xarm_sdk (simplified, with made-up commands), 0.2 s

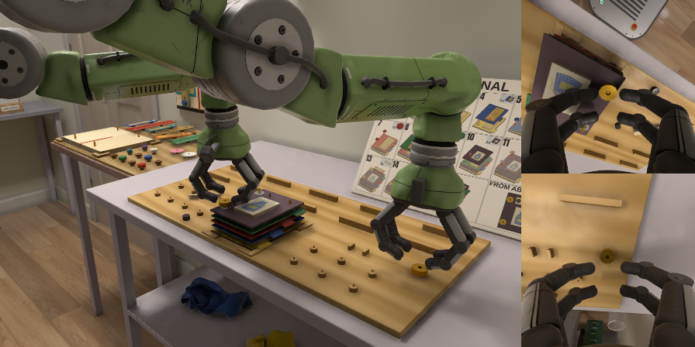R 458 -283 844, -9 -1 -100, 13 -99 0, 32, tips 18 -24 131, 18 24 131, -18 24 130, -18 -23 131. L 388 64 867, 7 4 -100, -49 87 0, 27, tips 19 21 130, 18 -21 131, -18 -21 130, -18 21 130. Base. Camera -100 -529 1183, 66 68 -33, 71 -70 -2
right.set_servo_cartesian([458.0, -282.8, 844.3, -179.8, 5.3, 7.7])
right.set_gripper_position(214)
right.move_thumb(18.2, -23.7, 130.7)
right.move_index(18.4, 24.0, 131.0)
right.move_middle(-18.4, 23.7, 130.4)
right.move_ring(-18.4, -23.4, 130.5)
left.set_servo_cartesian([388.1, 63.7, 866.5, 179.8, 4.8, -151.0])
left.set_gripper_position(179)
left.move_thumb(18.7, 21.4, 130.4)
left.move_index(18.4, -21.2, 130.7)
left.move_middle(-18.4, -20.6, 130.4)
left.move_ring(-18.4, 20.8, 130.1)
base.move(0.0, 0.0, 0.0)

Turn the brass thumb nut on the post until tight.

right.set_servo_cartesian([458.0, -282.7, 844.3, -179.8, 5.3, 7.7])
right.set_gripper_position(216)
right.move_thumb(18.3, -23.6, 130.7)
right.move_index(18.4, 24.4, 131.2)
right.move_middle(-18.4, 23.3, 130.5)
right.move_ring(-18.4, -23.0, 130.6)
left.set_servo_cartesian([381.5, 69.9, 867.0, 179.8, 4.7, -123.5])
left.set_gripper_position(181)
left.move_index(18.4, -21.7, 131.0)
left.move_middle(-18.4, -20.3, 129.8)
left.move_ring(-18.4, 21.0, 130.2)
